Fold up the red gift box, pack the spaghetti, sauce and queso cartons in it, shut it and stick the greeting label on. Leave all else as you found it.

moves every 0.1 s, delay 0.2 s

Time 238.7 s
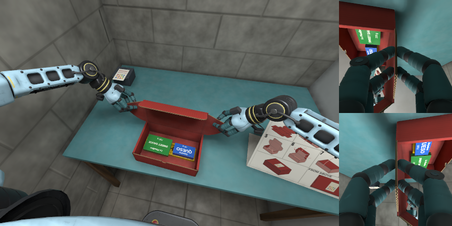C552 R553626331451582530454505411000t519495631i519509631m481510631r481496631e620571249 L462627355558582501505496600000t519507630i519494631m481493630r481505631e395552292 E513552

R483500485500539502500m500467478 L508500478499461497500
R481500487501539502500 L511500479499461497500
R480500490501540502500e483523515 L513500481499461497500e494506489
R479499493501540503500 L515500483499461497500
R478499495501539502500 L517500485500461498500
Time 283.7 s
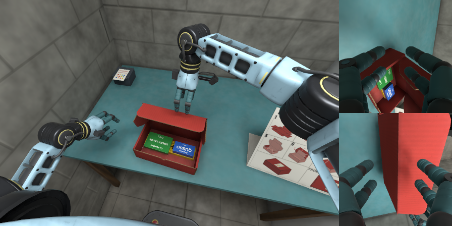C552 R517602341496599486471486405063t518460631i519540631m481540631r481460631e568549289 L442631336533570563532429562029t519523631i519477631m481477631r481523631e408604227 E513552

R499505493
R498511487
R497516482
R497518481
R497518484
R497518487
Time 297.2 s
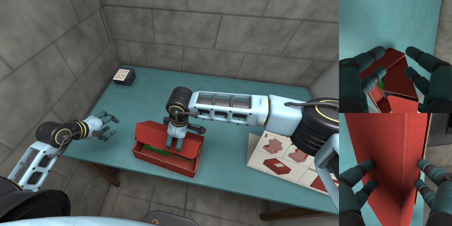C552 R511632319501600502467502406063t518460631i519539631m481539631r481460631e578561286 L442631335535571561535429562029t519523631i519477631m481477631r481523631e405602227 E513552

R496520486519500494500
R496521487519500494500t501500500e486500503
R497522488519500494500
R497522489518500494500i500499500m500498499
R498521490517500494500m500499499
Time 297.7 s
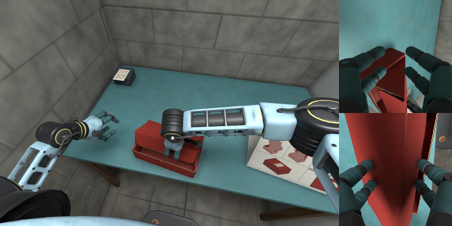C552 R509640315509596525468527409063t519460631i519539631m481539631r481460631e574561287 L442631335535571561535429562029t519523631i519477631m481477631r481523631e405602228 E513552

R499515494512500496500r500500501
R500508496506500498500r500501501
R501501498495500502500
R501497498486500505500t499501500
R501496499480500507500
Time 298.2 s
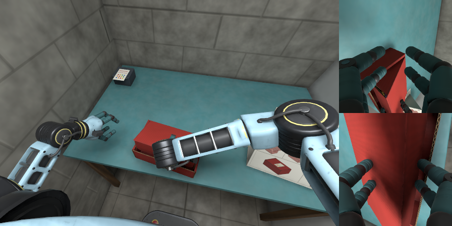C552 R509646312515589542470545416064t519459631i519540631m481540630r481459631e569563288 L442631335535571561535429562029t519523631i519477631m481477631r481523631e406602228 E513552

R500496498478500508500t499502501m500498501
R500497499477500508500r500503500
R500498498477500509500
R500501498478500509500t500502500i500499500r500503500
R499504497481500508500t500502500i500501500m500501500r500503500
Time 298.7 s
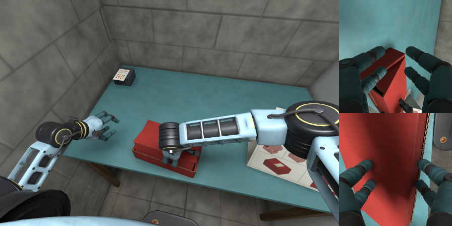C552 R508645311507598519467521408064t518459632i519540631m481540631r481459631e574564287 L442631335535571561535429562029t519523631i519477631m481477631r481523631e405602227 E513552

R499509495487500505500
R499512494r500503500
R499514495
R499514496
R500515497t500502499
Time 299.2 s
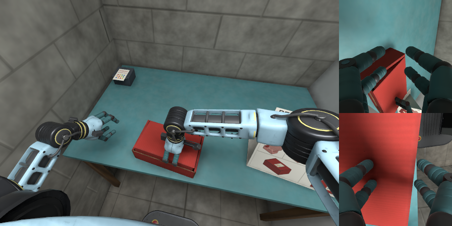C552 R508647310499600496467496406064t518460632i519539631m481539631r481460631e576568285 L442631335535571561535429562029t519523631i519477631m481477631r481523631e405602227 E513552

R501514498
R501510498r500500499
R501506498t500499500
Rr500499500
hold
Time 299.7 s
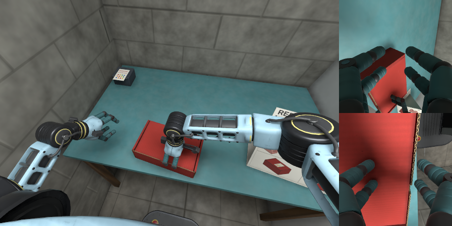C552 R507652309499600496467496406062t518462631i519540631m481540631r481462631e575570285 L442631335535571561535429562029t519523631i519477631m481477631r481523631e405602227 E513552

Rt501499501
Rr500499501
hold
Rt500498501
R503496499498498501500r500499501
R507481499498494501500
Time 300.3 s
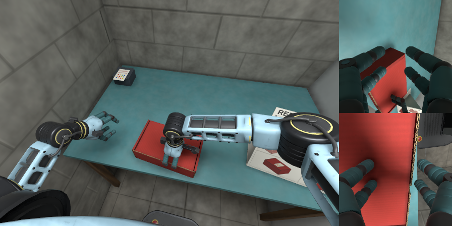C552 R507652310499600497467497406063t519461631i519540631m481540631r481461631e575570285 L442631335535571561535429562029t519523631i519477631m481477631r481523631e405602228 E513552

R512471500498488501500r500499501
R516469499499483501500
R519476498500479501500t500501500r500500499
R520482498501477501500
R521486498501477500500
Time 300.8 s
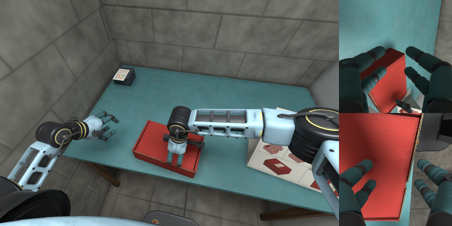C552 R512643309499600496483496401064t519459632i519540631m481540631r481460632e581565285 L442631335535571561535429562029t519523631i519477631m481477631r481523631e405602227 E513552

R521487499500477500500
R521489499500477500500
R521489499500476500500
R521489499501477500500
R521490498501477500500
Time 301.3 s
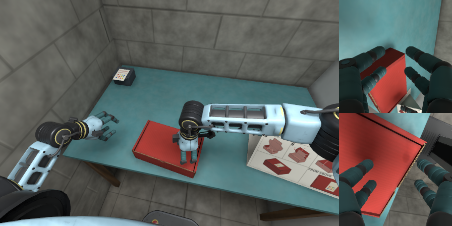C552 R519638309499600496514497401064t519460631i519540631m481540631r481460631e587561283 L442631335535571561535429562029t519523631i519477631m481477631r481523631e405602227 E513552

R521490498501477500500
R521490498501477500500e516489493
R521490498500477500500e515488493
R521490499500477500500
R521490499500477500500
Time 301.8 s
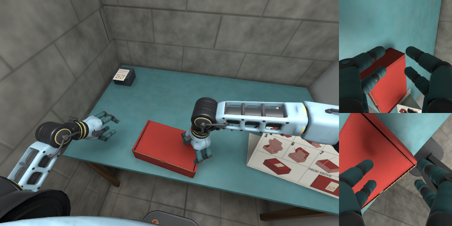C552 R528634309500600498546498411064t519460631i519540631m481540631r481460631e594557280 L442631335535571561535429562029t519523631i519477631m481477631r481523631e405602227 E513552

R521490499501477500500
R521490498501477500500
R521489498501477500500
R521489498501477500500
R521490498500477501500
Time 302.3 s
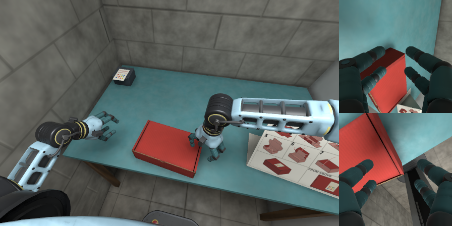C552 R536630308500600499573499432064t519460631i519540631m481540631r481460631e601553277 L442631335535571561535429562029t519523631i519477631m481477631r481523631e405602227 E513552

R521490499500477501500
R521490499501477500500
R517491499501481500500
R511495499501488500500
hold
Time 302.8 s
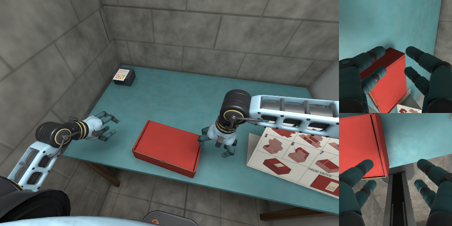C552 R545626308500600500592500460064t519460631i519540631m481540631r481460631e608550271 L442631335535571561535429562029t519523631i519477631m481477631r481523631e405602227 E513552

hold
hold
hold
B501500500
B507502497
B518506493
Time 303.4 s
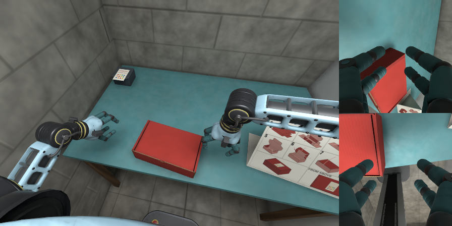C552 R547625308500600500594501467064t519460631i519540631m481540631r481460631e610550269 L442631335535571561535429562029t519523631i519477631m481477631r481523631e405602227 E513552

B531510488
B542513485
B550515482
B554516480
B554516480
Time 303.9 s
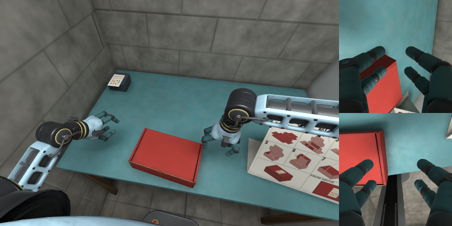C552 R547625309500600501594501466064t519460631i519540631m481540631r481460631e610550269 L442631336535571561535429562029t519523631i519477631m481477631r481523631e405602225 E513552

B549514482
R501498496500500500500 B541512485
L501498496 B531509488
B518506493
hold
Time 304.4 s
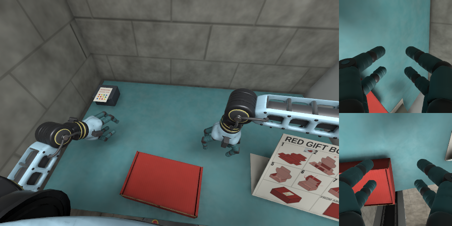C552 R547625308500600500594500466064t519460631i519540631m481540631r481460631e610550266 L442631334535571561535430562029t519523631i519477631m481477631r481523631e405602223 E513552

hold
hold
hold
hold
hold
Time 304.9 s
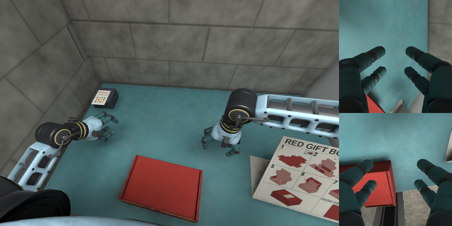C552 R547624309500600500594500466064t519460631i519540631m481540631r481460631e610550270 L442631335535571562535429562029t519523631i519477631m481477631r481523631e405602228 E513552

hold
R500499497
hold
hold
hold
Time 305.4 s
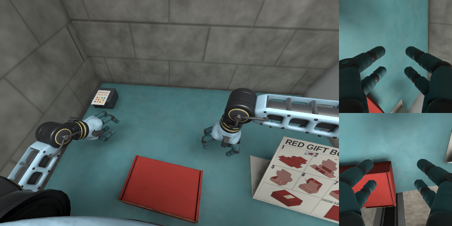C552 R547625308500600500594500466064t519460631i519540631m481540631r481460631e610550269 L442631335535571561535429562029t519523631i519477631m481477631r481523631e405602227 E513552

hold
L502498500500500499500
L508495501501501495500
L518491504502501489500e498501505
L528485507503502482500e497500508
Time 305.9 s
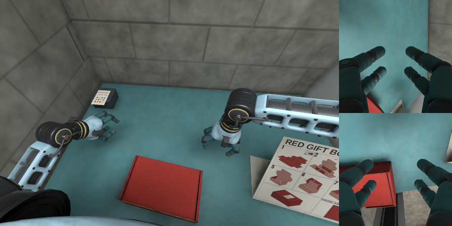C552 R547625308500600500594500466064t519460631i519540631m481540631r481460631e610550269 L442631335536571561534429562029t519523631i519477631m481477631r481523631e405602227 E513552

L536477511503502474500e495500512
L542469513503501466500e495501515
L544460516503500459500e495501517
L542451518501498453500e494500520
L534444522498495448500e494499522
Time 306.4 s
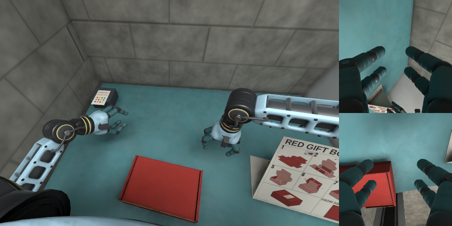C552 R547625308500600500594500466064t519460631i519540631m481540631r481460631e610550269 L456622339557553563510420559029t519523631i519477631m481477631r481523631e404602231 E513552

L523441527494491444500e493499524
L509442533490488442500e494498526
L494449539484484441500e494497527
L479461546479480440500e495496527
L457472555472473437500e495496526
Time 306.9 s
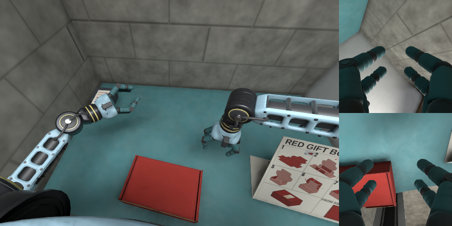C552 R547625308500600500594500466064t519460631i519540631m481540631r481460631e610550269 L467599351573506568448440561029t519522631i519477631m481477631r481523631e401602240 E513552

L436486561465466435500
L423504559459462434500e494492525
L421525548456461436500e494491524
L429544533454461440500e495491523
L442556516453463445500
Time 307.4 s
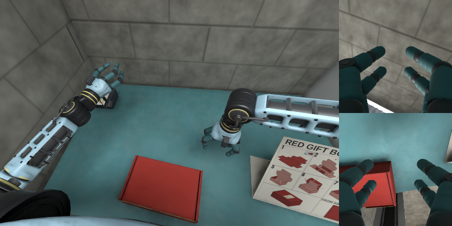C552 R547625308500600500594500466064t519460631i519540631m481540631r481460631e610550269 L445590375533492594412535533029t519522631i519477631m481477631r481523631e398599251 E513552

L457561500453466452500
L470560487454470458500e494488519
L483554477457475465500e494487518
L492544472461479471500e494488516
L498534471467483477500e496490514
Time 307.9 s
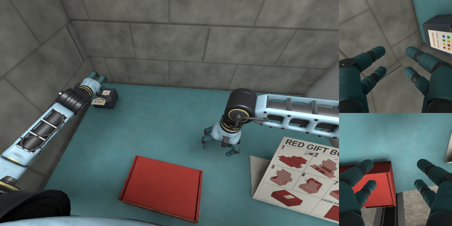C552 R547625308500600500594500466064t519460631i519540631m481540631r481460631e610550269 L423615379498547589463582456029t519522631i519477631m481477631r481523631e396595259 E513552

L501524474473487483500e497492511
L502516479480491488500e498494509
L502508486487494493500
L501503492
L501501496
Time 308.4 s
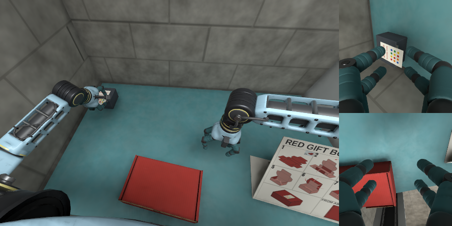C552 R547625308500600500594500466064t519460631i519540631m481540631r481460631e610550269 L422628368500579562497562421029t519522631i519477631m481477631r481523631e394591263 E513552

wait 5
L501498499
hold
hold
hold
L486513504506503500500
L471528510511505500500
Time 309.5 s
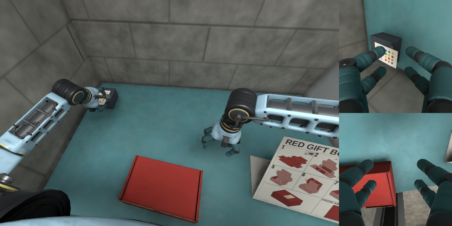C552 R547625308500600500594500466064t519460631i519540631m481540631r481460631e610550269 L423629367500581559500559419029t519522631i519477631m481477631r481523631e394591264 E513552

L458542515515506499500
L455546516516506499500
L456548518517505499500
L461546517516503500500
L472533512512501500500
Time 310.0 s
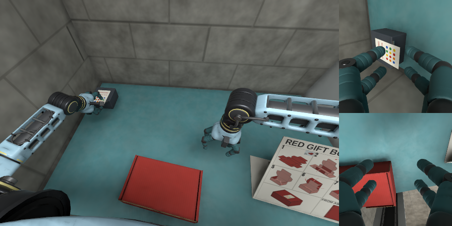C552 R547625308500600500594500466064t519460631i519540631m481540631r481460631e610550269 L412640372505572569496569428029t519522631i519477631m481477631r481523631e394592260 E513552

hold
hold
hold
L500499499
hold
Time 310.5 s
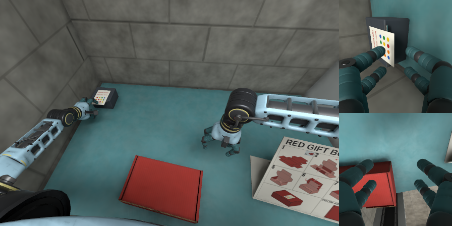C552 R547625308500600500594500466064t519460631i519540631m481540631r481460631e610550269 L402652377508562578495579439029t519522631i519477631m481477631r481523631e395594261 E513552

hold
L501502505
L502505511
L502508517
L502509519
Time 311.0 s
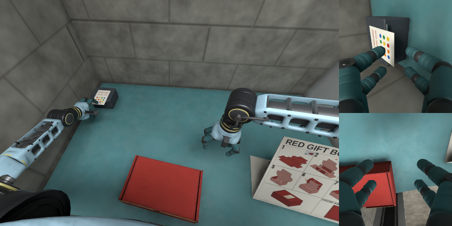C552 R547625308500600500594500466064t519460631i519540631m481540631r481460631e610550269 L401652378507561579495579439029t519522631i519477631m481477631r481523631e396594262 E513552

L502509519
L502508517
L502504512
L502501505500500501500
hold
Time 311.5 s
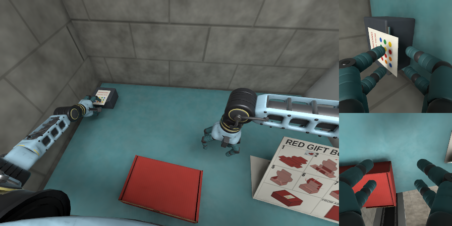C552 R547625308500600500594500466064t519460631i519540631m481540631r481460631e610550269 L402656386508561579495579439029t519522631i519477631m481477631r481523631e401596270 E513552

L500499499
L500499499
hold
hold
Lt500495500i500505500m500505500r500495500
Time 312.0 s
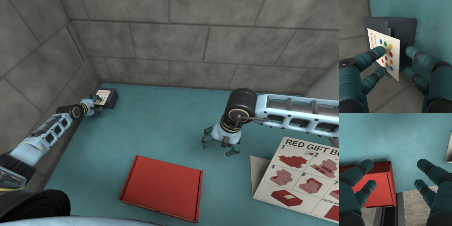C552 R547625308500600500594500466064t519460631i519540631m481540631r481460631e610550269 L402657388507562579494579439029t519522631i519477631m481477631r481523631e402596273 E513552

hold
Lt500495500m500505500
Lt500495500i500505500m500505500r500495500
Lt500495500m500505500r500495500
Lt500495500i500504500m500505500
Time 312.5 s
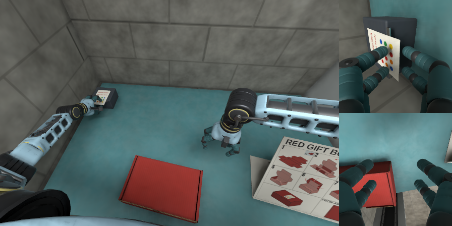C552 R547625308500600500594500466064t519460631i519540631m481540631r481460631e610550269 L402657388507562578494579439019t519517631i519482631m481482631r481518631e402596273 E513552

Lt500494500i500505500m500505500r500495500
Lt500495500m500505500r500495500
Lt500494500i500505500m500505500r500495500
Lt500495500i500505500m500505500r500495500
Lm500505500r500495500
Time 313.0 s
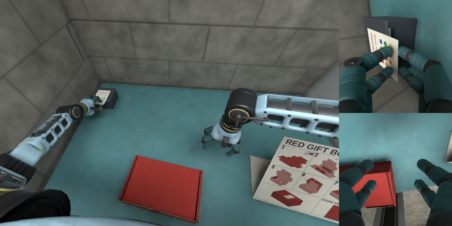C552 R547625308500600500594500466064t519460631i519540631m481540631r481460631e610550269 L402657388507562578494579439003t519508631i519489631m481490631r481510631e402596273 E513552

Lt500500499i500499500m500500499r500495500
L501499499t500493497i500508496m500508496r500493497
Lt500485492i500522489m500522488r500480489
Lt500478487i500533479m500533479r500471480
Lt500477486i500534477m500535476r500470478
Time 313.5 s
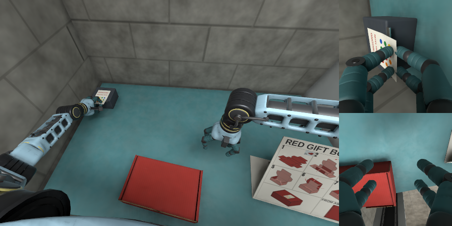C552 R547625308500600500594500466064t519460631i519540631m481540631r481460631e610550269 L402657388507561579494579439000t519506631i519490631m481491631r481507631e402596273 E513552

Lt500478486
Li500531478m500533477
hold
Lm500532478
Li500531479
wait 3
L501496498
L501491499
L501486501
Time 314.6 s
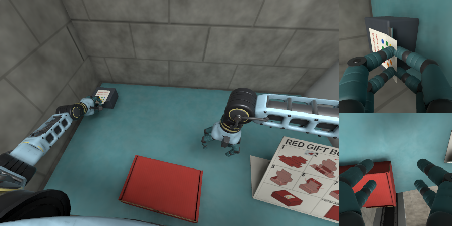C552 R547625308500600500594500466064t519460631i519540631m481540631r481460631e610550269 L402657388507561579494579440000t519504630i519493630m481493630r481505630e402596273 E513552

L501482503
L502476505
L502472507t500481488i500531478m500532477r500473481
L503469511
L502466512
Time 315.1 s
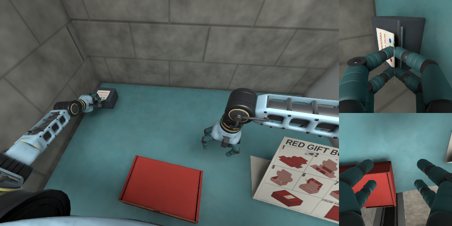C552 R547625308500600500594500466064t519460631i519540631m481540631r481460631e610550269 L402651389507562579494579439000t519503629i519493630m481494630r481504629e401594272 E513552

L502465510
L502463506
L501461502
L504459499
L522467491500502500500
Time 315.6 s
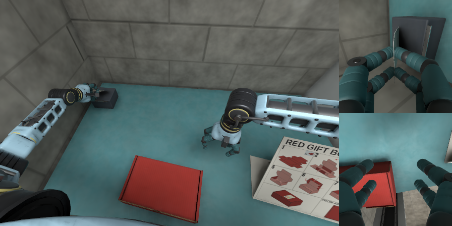C552 R547625308500600500594500466064t519460631i519540631m481540631r481460631e610550269 L403638394507562578494579439000t519503629i519493630m481494630r481504629e399591274 E513552

L542479483500504500500
L558488478500506500500
L565492475500506500500
L567493475500506499500
L567493474500506499500
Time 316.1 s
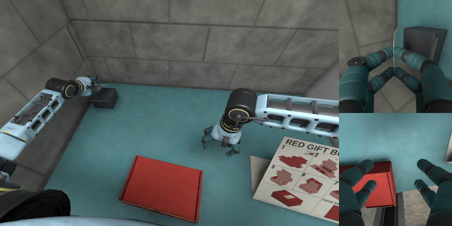C552 R547625308500600500594500466064t519460631i519540631m481540631r481460631e610550269 L413626390509562578492579439000t519503629i519493630m481494630r481504629e395589271 E513552

L566493474500507499500
L566493474501507500500
L566493474500507500500t500482489i500532477m500532476
L566493475500506500500
L566493475500506499500
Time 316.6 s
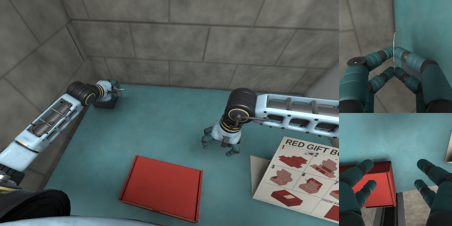C552 R547625308500600500594500466064t519460631i519540631m481540631r481460631e610550269 L443623379517562577486579440000t519503629i519493630m481494630r481504629e400596268 E513552

L566493475500506499500
L566493474500507499500
L566492474500507500500
L565493474500507500500
L565493475500506500500
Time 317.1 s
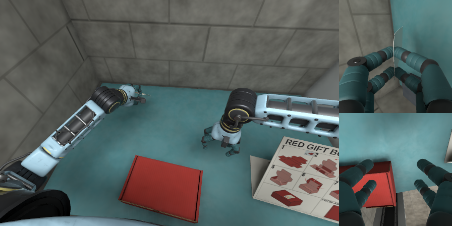C552 R547625308500600500594500466064t519460631i519540631m481540631r481460631e610550269 L468621370523562575482579441000t519503629i519493630m481494630r481504629e408602270 E513552

L565493475500506499500
L565493475500506500500
L565492475500507500500
L562492476500507500500e538506511
L544494482e526503508
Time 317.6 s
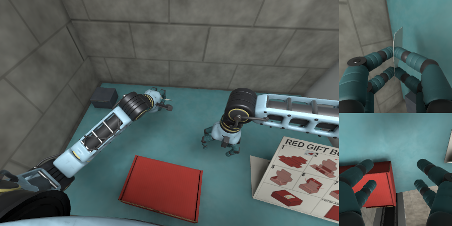C552 R547625308500600500594500466064t519460631i519540631m481540631r481460631e610550269 L495618360529562573477579443000t519503629i519493630m481494630r481504629e423609274 E513552

hold
hold
hold
Lt500482490i500533476m500533475r500474482
hold
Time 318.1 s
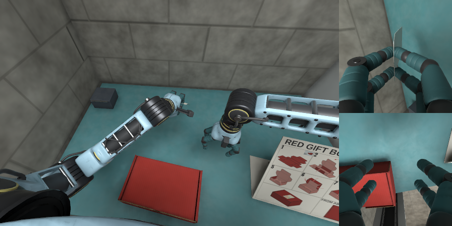C552 R547625308500600500594500466064t519460631i519540631m481540631r481460631e609550269 L512616353533562571473579444000t519503629i519493630m481494630r481504629e433611277 E513552

hold
L500500499
hold
L499500499
L499500499
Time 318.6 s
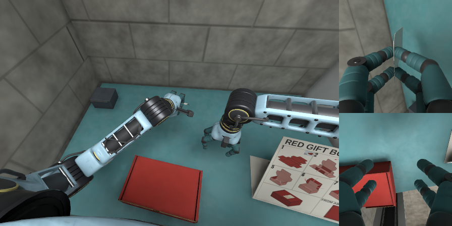C552 R547625308500600500594500466064t519460631i519540631m481540631r481460631e609550269 L512616353533562571473579444000t519503629i519493630m481494630r481504629e433611277 E513552

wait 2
B497500501
B489501505
B476503511
B463504516
L497497494501500499500 B452505521
B443506525
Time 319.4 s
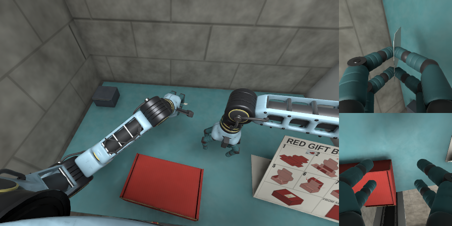C553 R546625307499600500594501466064t519460631i519540631m481540631r481460631e608549267 L511617352533562571473578444000t519503629i519493630m481494630r481504629e431611274 E513552

B437507528
Lt500483491 B434506529
B434506529
B435506529
B440506527
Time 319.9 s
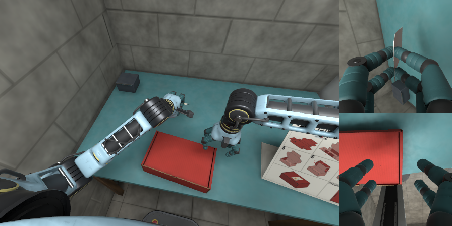C552 R547625308500600500594500466064t519460631i519540631m481540631r481460631e610550269 L512617353534561571474579444000t519503629i519493630m481494630r481504629e433611276 E513552

B447505523
B457505519
B468504514
B482502508
hold
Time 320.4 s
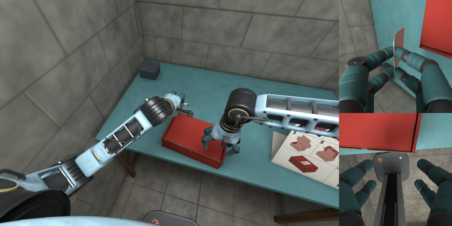C552 R547625309500600500594500466064t519460631i519540631m481540631r481460631e610550271 L512617354534561572474579445000t519503630i519493630m481494630r481504629e433611278 E513552

hold
hold
hold
hold
hold
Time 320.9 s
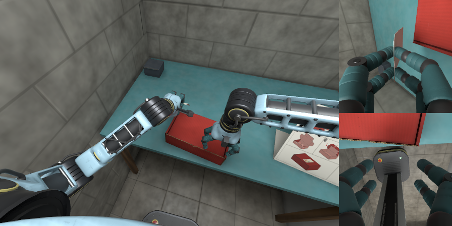C552 R547625308500600500594500466064t519460631i519540631m481540631r481460631e609550269 L512617354534562571474579444000t519503630i519493630m481494630r481504629e432611276 E513552

hold
hold
R518503511500502501500t500503500i500496500m500497500r500504501 L517505492
R535505522501504502500t500511500i500488500m500488500r500513501 L533509482t500486493i500529480m500529479r500479487
R550508531501506503500t500511500i500488500 L547511473t500489495i500526483m500526482r500482490
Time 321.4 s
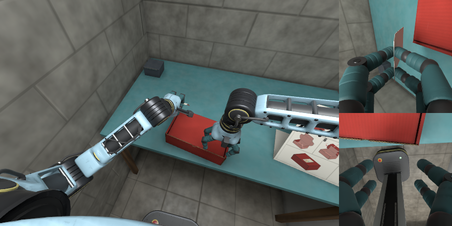C552 R547625308500600500594500466064t519460631i519540631m481540631r481460631e609550269 L512617354534561571474579444000t519503630i519493630m481494630r481504629e433611277 E513552

R553510535502506504500t500512500i500488500m500488500r500512500 L551512471t500491496i500523485m500524485r500485492
R549512539502506504500t500513500i500488500m500488500r500512500 L552513471t500492497i500522487m500522487r500487494
R541515545503505505500t500504499i500495499m500494499r500506499 L549516473t500492497i500520488m500521487r500488494
R529518551504503506500t500505500i500496500m500496500r500505500 L542522476t500493497i500519489m500520488r500489495
R518519553505501506500t500504499i500495499m500495499r500505499 L534527480m500519489
